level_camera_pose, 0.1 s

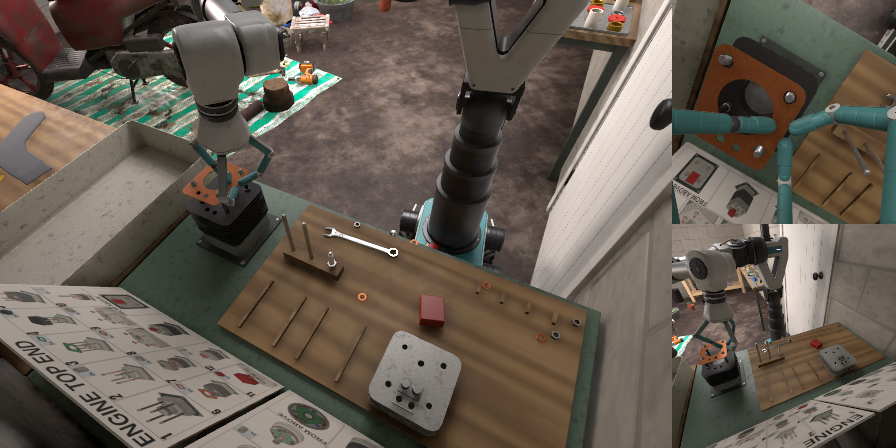R -232 517 501, -15 99 7, 85 17 -50, 14, tips 0 -16 167, 10 6 166, -10 7 166. Base. Camera 662, -6 78 62, 100 7 0
R442629375485599507585517450014t500500500i500500500m500500500 B500500500

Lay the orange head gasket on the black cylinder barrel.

R442636375485599507585517450000t500503498i499499500m501499499
